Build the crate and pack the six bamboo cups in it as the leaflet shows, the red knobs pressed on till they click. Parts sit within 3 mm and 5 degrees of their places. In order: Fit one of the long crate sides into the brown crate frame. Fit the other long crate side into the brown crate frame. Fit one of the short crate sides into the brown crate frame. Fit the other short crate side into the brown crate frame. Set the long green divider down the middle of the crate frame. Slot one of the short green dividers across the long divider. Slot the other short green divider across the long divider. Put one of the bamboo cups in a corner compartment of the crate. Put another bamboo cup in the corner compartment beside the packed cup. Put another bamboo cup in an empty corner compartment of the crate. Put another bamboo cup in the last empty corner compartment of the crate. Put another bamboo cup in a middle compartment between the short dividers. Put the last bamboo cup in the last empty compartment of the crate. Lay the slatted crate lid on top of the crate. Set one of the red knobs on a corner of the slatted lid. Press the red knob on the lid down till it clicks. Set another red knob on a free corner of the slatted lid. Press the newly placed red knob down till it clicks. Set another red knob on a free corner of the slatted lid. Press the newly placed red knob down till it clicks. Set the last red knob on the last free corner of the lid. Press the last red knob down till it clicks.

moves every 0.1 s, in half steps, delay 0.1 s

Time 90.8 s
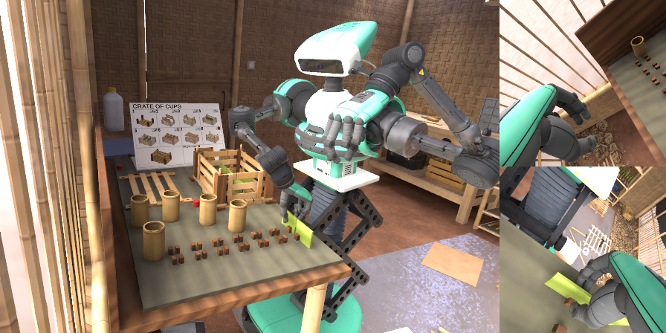C518 R543613469497600499590503544024t515527625i524567625m506566626r490540566l479539560e499556534 L551544407501600501588499547024t515473625i523433625m506434625r490460566l479461559e639548425

Rt500509500i498492498m498496501
Rt501509500i498492498m498496501
Rt501510498i499492497m499496500
Ri499492497m500495500
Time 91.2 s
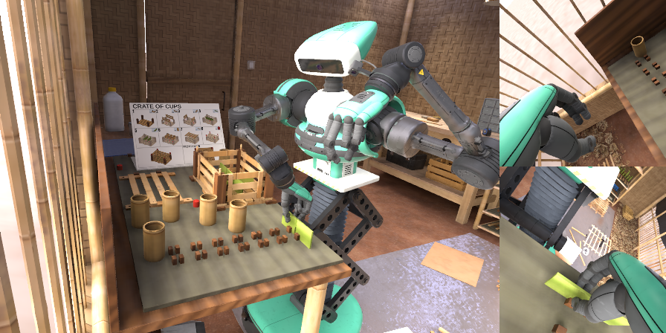C518 R543613469497600499590503544009t516536625i521559624m504562627r490540566l479539560e499556534 L551544407501600501588499547024t515473625i523433625m506434625r490460566l479461559e639548425

Ri500492497m500495499
Rt500507499i500492497m500495499
Rt501511498i500492497
Rt500511497i499492496
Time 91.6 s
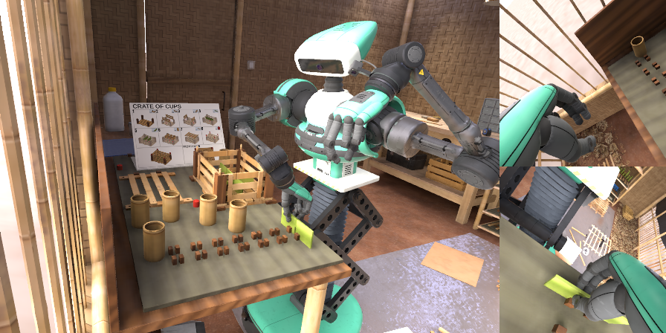C518 R543613469497600499590503544002t516539624i522555622m504557626r490540566l479539560e499556534 L551544407501600501588499547024t515473625i523433625m506434625r490460566l479461559e639548425

Rt500515495m500496499
Rt500515494m501494498
Rt500515494m501493497
hold
Rt498504498m500497499
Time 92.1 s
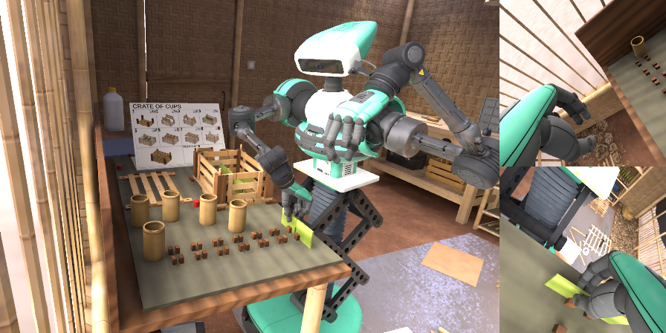C518 R543613469497600499590503544000t516541624i521556622m504556626r490540566l479539560e499556534 L551544407501600501588499547024t515473625i523433625m506434625r490460566l479461559e639548425

R500494500t498506497m499496498
R500484500t499509495m499495497
R500478500t500513494m500494497
R500472502t501517493
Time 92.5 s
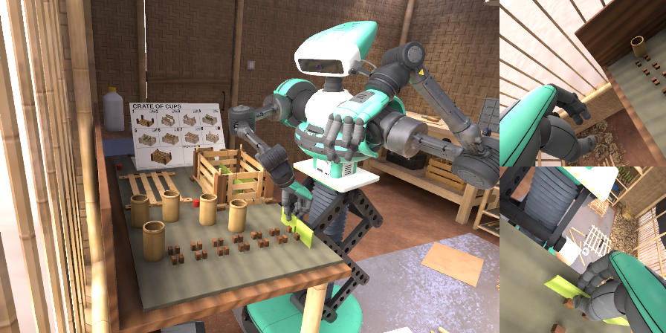C518 R543611469497600499590503544001t515539624i521554621m503555625r490540566l479539560e499555534 L551544407501600501588499547024t515473625i523433625m506434625r490460566l479461559e639548425

R498452502500502500500t500516494m501494497
R496428506500504500500
R489404519500510500500
R480390535500518500500e458438540
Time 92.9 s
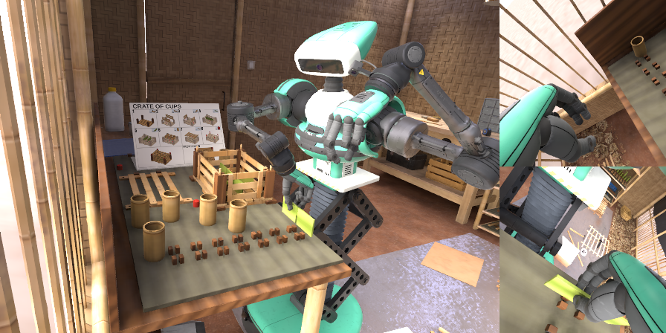C518 R542601470497600499591504542000t515539623i521554621m504555625r490540566l479539560e497551535 L551544407501600501588499547024t515473625i523433625m506434625r490460566l479461559e639548425

R467394558500530500500e442436569
R456408577502542498500e433450600
R445430593502550498500e433468628
R438450606502556500500e442478647
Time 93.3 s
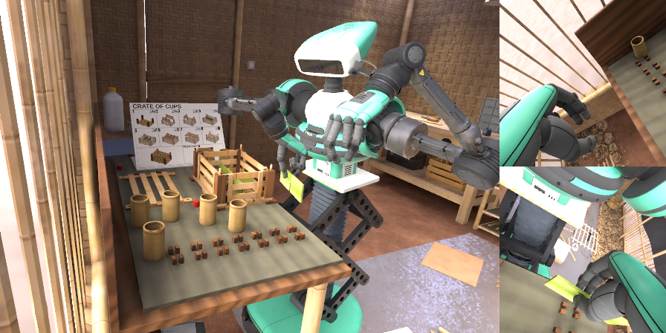C518 R536579481496600499597504523000t515539623i521554621m504555625r490540566l479539560e486540549 L551544407501600501588499547024t515473625i523433625m506434625r490460566l479461559e639549425

R436470612502560500500e455488667
R434484614500562500500e475492674
R434494616500562498500e498498678
R432502616502562498500e520504683
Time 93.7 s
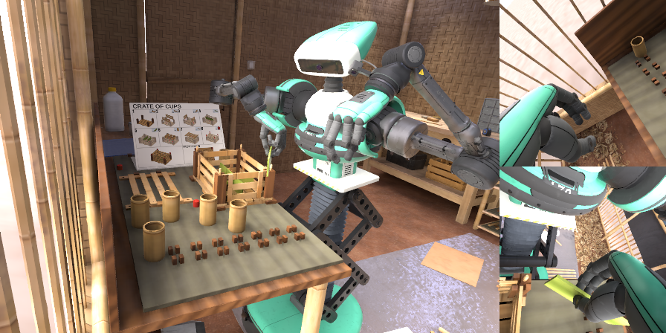C518 R523571503496600500598504481000t515539623i521554621m504555625r490540566l479539560e477537582 L551544407501600501588499547024t515473625i523433625m506434625r490460566l479461559e639549425

R432506616502562498500e544508676
R432508616502562500500e567506667
R434510616502562500500e589508657
R436518612502560500500e604508643
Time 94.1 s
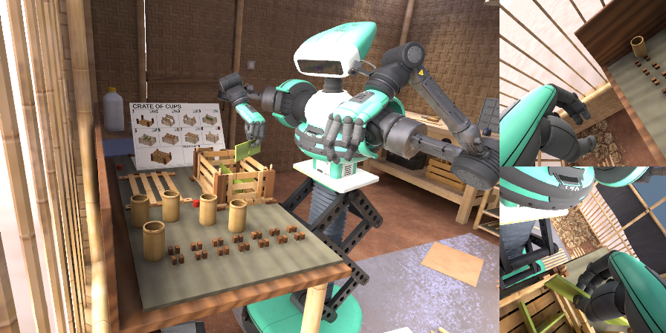C518 R509571527497600502580503440000t515539623i521554621m504555625r490540566l479539560e485539620 L551544407501600501588499547024t515473625i523433625m506434625r490460566l479461559e639549425

R440540603502556500500
R447562587502548500500
R465578560502532500500
R482582531502516500500
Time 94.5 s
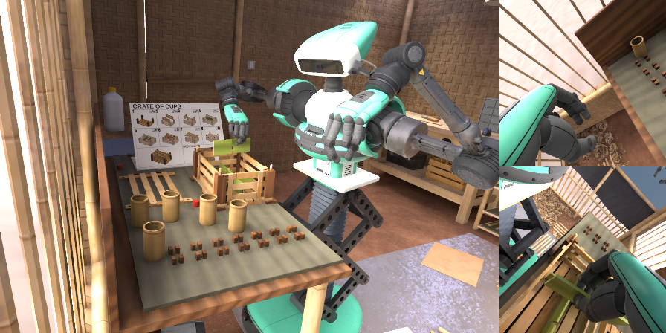C518 R497579549499600503550503414000t515539623i521554621m504555625r490540566l479539560e508541645 L551544407501600501588499547024t515473625i523433625m506434625r490460566l479461559e639549425

R491564511
R496542502
R500520500500500502500
hold
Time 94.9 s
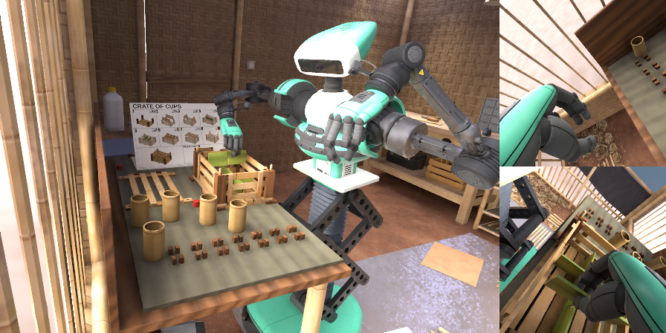C518 R494592553500600503544503410000t515539623i521554621m504555625r490540566l479539560e513542649 L551544407501600501588499547024t515473625i523433625m506434625r490460566l479461559e639549425

hold
R500502500
hold
R500506500500502502500
R502508500502502504500
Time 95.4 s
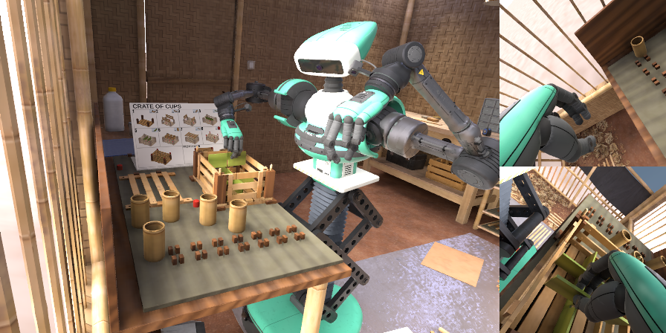C518 R494592553499600503544503410000t515539623i521554621m504555625r490540566l479539560e513542649 L551544407501600501588499547024t515473625i523433625m506434625r490460566l479461559e639548425

R504508498502504504500
R502506498502504504500
R502506500502502504500
R500506500
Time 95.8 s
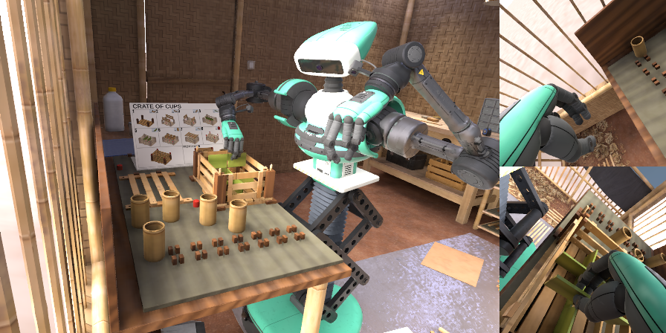C518 R495593552496600505541506409000t515539623i521554621m504555625r490540566l479539560e513542649 L551544407501600501588499547024t515473625i523433625m506434625r490460566l479461559e639548425

R500508500
R500512500
R502514500
R500514500
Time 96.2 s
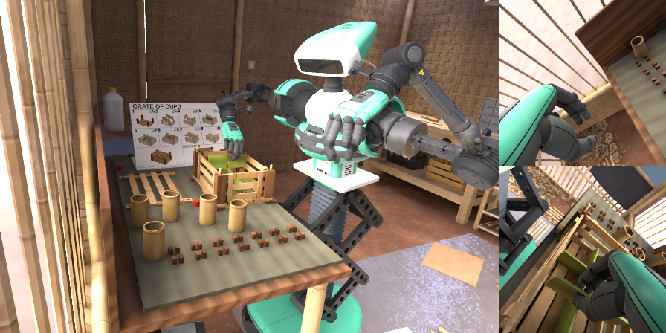C518 R495595553495600505541507409000t515539623i521554621m504555625r490540566l479539560e513542649 L551544407501600501588499547024t515473625i523433625m506434625r490460566l479461559e639548425

R500514500
R500514500
R500514500
R500514500
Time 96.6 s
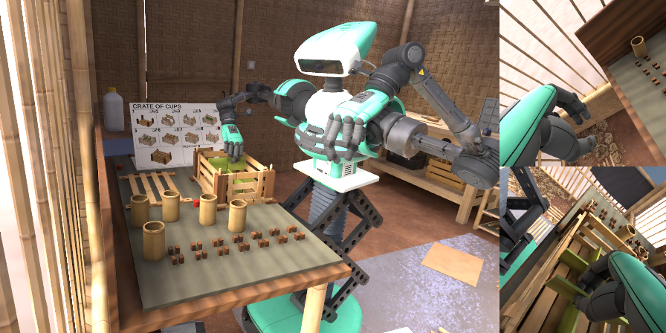C518 R495597553495600505541507409000t515539623i521554621m504555625r490540566l479539560e513542649 L551544407501600501588499547024t515473625i523433625m506434625r490460566l479461559e639548425

R500514500
R500514500
R500514500
R500514500
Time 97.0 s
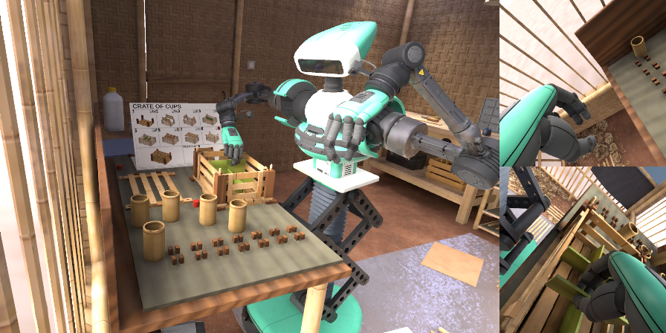C518 R495600552495600505541507409000t515539623i521554621m504555625r490540566l479539560e513543649 L551544407501600501588499547024t515473625i523433625m506434625r490460566l479461559e639548425

R500514500
R500514500
R500514500
R500514500
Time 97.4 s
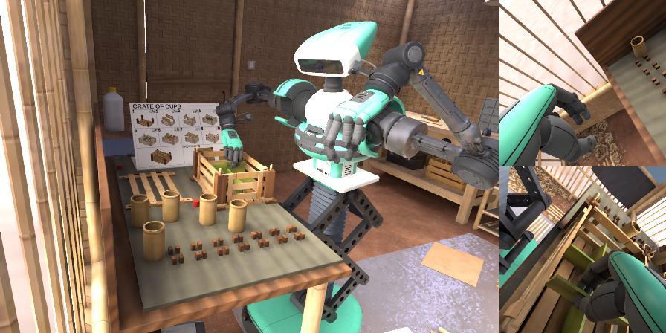C518 R495602552495600505541507409000t515539623i521554621m504555625r490540566l479539560e512543648 L551544407501600501588499547024t515473625i523433625m506434625r490460566l479461559e639548425

R500514500
R502514500
R502514500
R502514498
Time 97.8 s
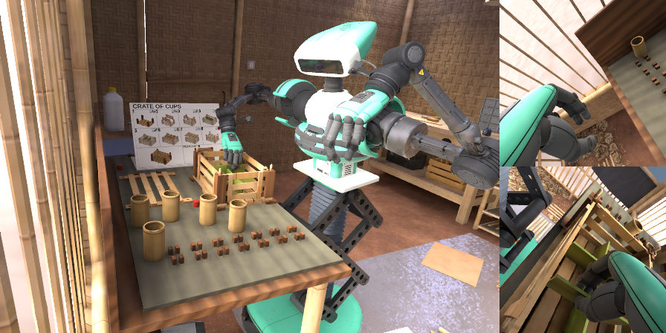C518 R495605552495600505541507409000t515539623i521554621m504555625r490540566l479539560e512543648 L551544407501600501588499547024t515473625i523433625m506434625r490460566l479461559e639548425

R500514498
R500512500
R500510500
R500508500
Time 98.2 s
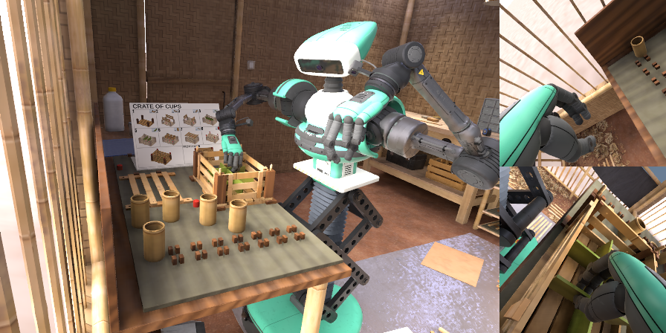C518 R495607552495600505541507409000t515539623i521554621m504555625r490540566l479539560e511543648 L551544407501600501588499547024t515473625i523433625m506434625r490460566l479461559e639548425

hold
hold
hold
Rt499503500i500496498m501500500
R500500500t500501500i500499500m500499500
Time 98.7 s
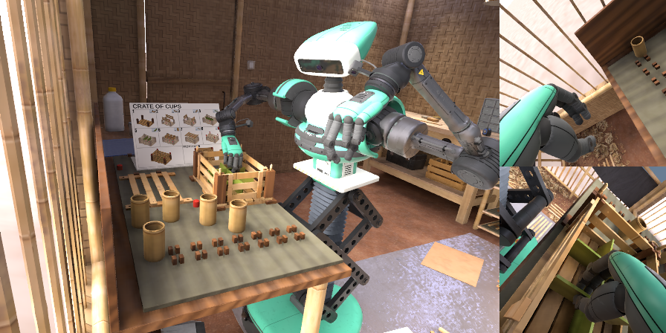C518 R495608552495600505541507409000t515539623i521554621m504555625r490540566l479539560e511544648 L551544407501600501588499547024t515473625i523433625m506434625r490460566l479461559e639548425

Rt500499500i500501500m500501500
Ri500502500
Rt500499499i500503500m499502499
R500498500t500498499i500503500m499503499
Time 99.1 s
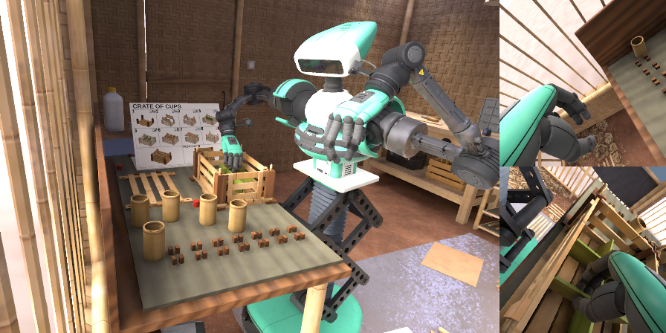C518 R495608552495600505541507409004t515537624i521555622m504556625r490540566l479539560e511544648 L551544407501600501588499547024t515473625i523433625m506434625r490460566l479461559e639548425

R500484500t500492500i500509502m500509500
R498466496t500492501i501510503m502508501
R493434486500502500500t500493501i502508503m502506501
R484410471500506498500m502503500
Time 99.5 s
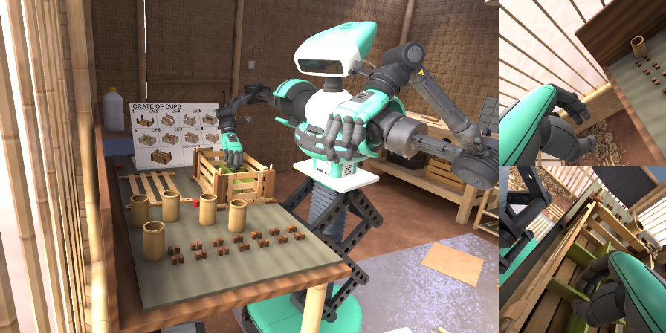C518 R495604552495600505541507409018t515531624i521564623m504564625r490540566l479539560e512543648 L551544407501600501588499547024t515473625i523433625m506434625r490460566l479461559e639548425

R469408446498510498500i501500501
R455422418498514498500m501501500
R444448399498518498500e412494421
R438474387498520498500e415490411
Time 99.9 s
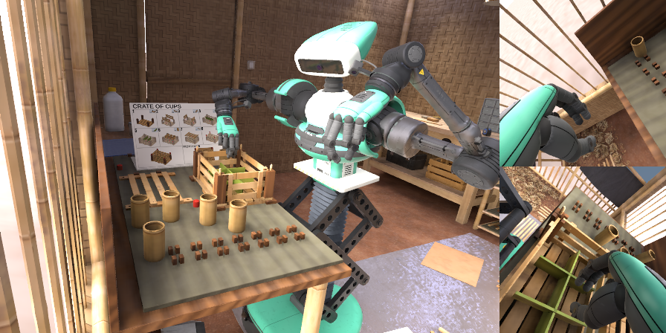C518 R489586541496600505535506407024t515528624i523567625m506566625r490540566l479539560e502543641 L551544407501600501588499547024t515473625i523433625m506434625r490460566l479461559e639548425

R436498383496522498500
R436514383496522500500
R436522383496522500500
R436526383496522500500
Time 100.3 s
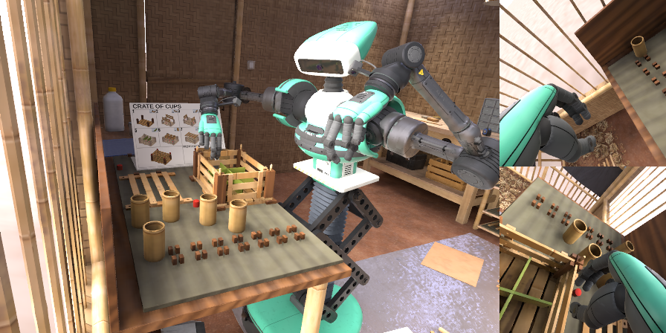C518 R476583517499600503521504402024t515528624i523566625m506567625r490540566l479539560e486543621 L551544407501600501588499547024t515473625i523433625m506434625r490460566l479461559e639548425

R436528383496522500500e464502394
R436528385496522502500e474500393
R436526385494522502500e482502391
R438528389494520502500e492506390
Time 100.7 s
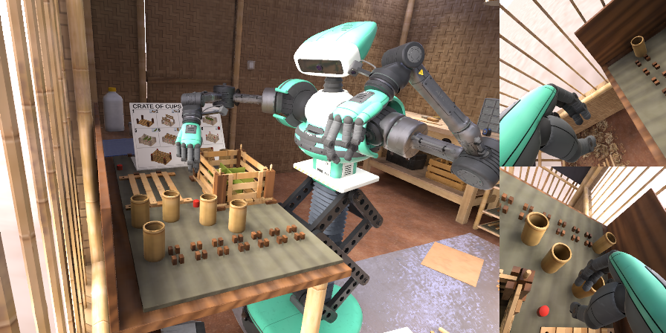C518 R463588493500600502506502400024t515528624i523566625m506567625r490540566l479539560e478544598 L551544407501600501588499547024t515473625i523433625m506434625r490460566l479461559e639549425

R445530403496518502500e501508400
R454530420496514502500e505508416
R469534454498510502500
R485532481
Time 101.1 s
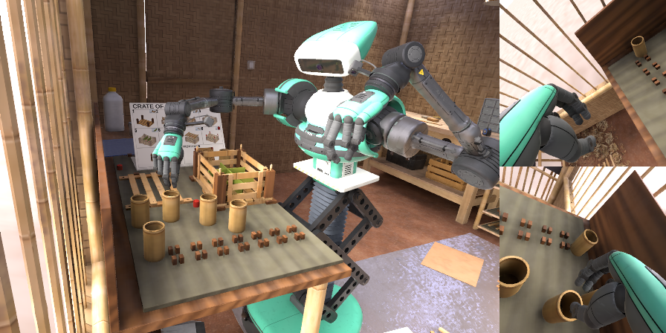C518 R452593472501600499493500400024t515528624i523566625m506567625r490540566l479539560e477545576 L551544407501600501588499547024t515473625i523433625m506434625r490460566l479461559e639548425

R494520496498502502500
hold
hold
R500504502
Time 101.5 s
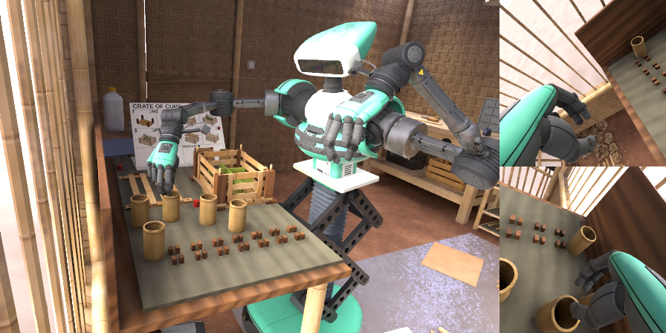C518 R450596469500600499491499400024t515528624i523566625m506567625r490540566l479539560e478547573 L551544407501600501588499547024t515473625i523433625m506434625r490460566l479461559e639549425

R498506500
R498512500
R500520500
R500530502
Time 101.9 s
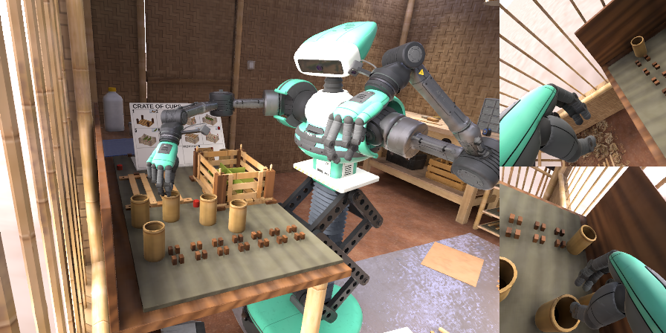C518 R450597469500600499491499400024t515528624i523566625m506567625r490540566l479539560e478548573 L551544407501600501588499547024t515473625i523433625m506434625r490460566l479461559e639549425

R500536502
R500532500
R500524500
hold
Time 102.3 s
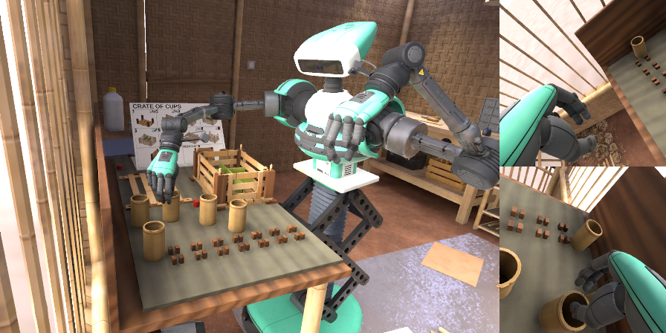C518 R450603469500600499491499400024t515528624i523566625m506567625r490540566l479539560e478551573 L551544407501600501588499547024t515473625i523433625m506434625r490460566l479461559e639549425

hold
R500502500
hold
Rt501507500i498496500m498495500
Rt501509500i498492498m498496501
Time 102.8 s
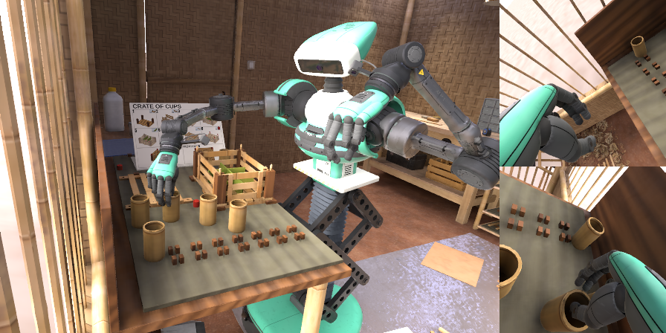C518 R450605469500600499491499400024t515528624i523566625m506567625r490540566l479539560e478551573 L551544407501600501588499547024t515473625i523433625m506434625r490460566l479461559e639549425

Rt501510500i499492498m498496501
Rt501511498i500492497m499496500
Rt501510498i500492497m500495500
Ri499493497m500495499
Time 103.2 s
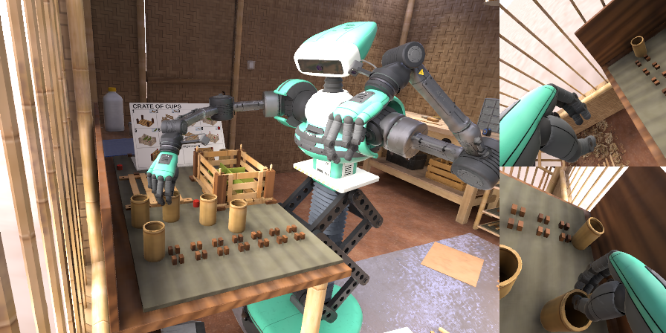C518 R450605469500600499491499400004t516540624i522556623m503561626r490540566l479539560e478551573 L551544407501600501588499547024t515473625i523433625m506434625r490460566l479461559e639549425

Rt501507498i499493497m501495499
Rt501510497i499493497
Rt502513495
Rt502516494m500497500
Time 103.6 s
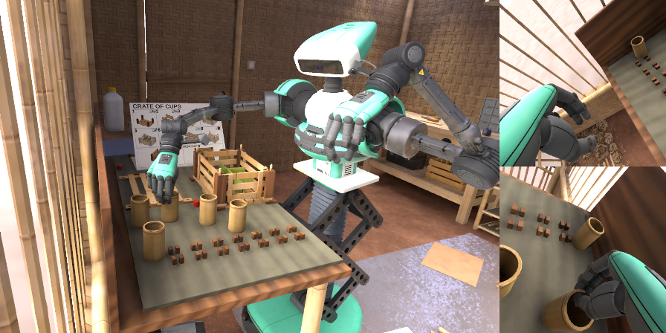C518 R450605469500600499491499400000t516542624i521555622m504556626r490540566l479539560e478551573 L551544407501600501588499547024t515473625i523433625m506434625r490460566l479461559e639549425

Rt502517493m499495499
Rt502518492m499494498
hold
R500498500
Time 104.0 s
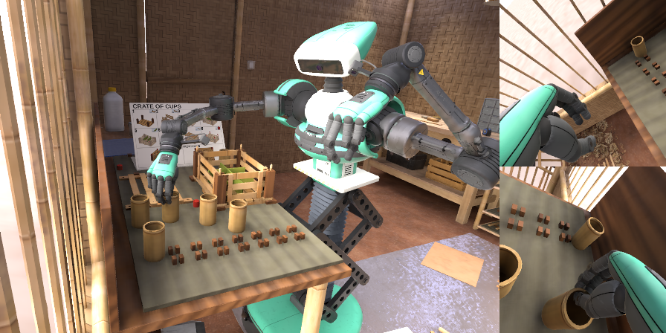C518 R450605469500600499491499400000t516544623i521556623m503556626r490540566l479539560e478551573 L551544407501600501588499547024t515473625i523433625m506434625r490460566l479461559e639549425

R500484502
R502464506
R507436520500496500500e495464526
R514410539500492500500e492454542
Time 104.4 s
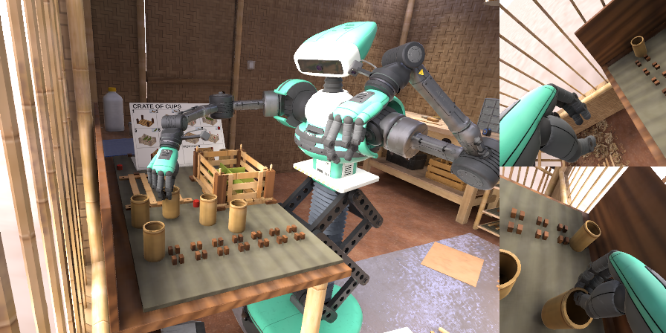C518 R450600470500600499491499400000t516544623i521557623m503555626r490540566l479539560e478550574 L551544407501600501588499547024t515473625i523433625m506434625r490460566l479461559e639549425

R522406567500488500500e494456570
R531418592500482500500
R536434610500478500500
R541446618502478498500
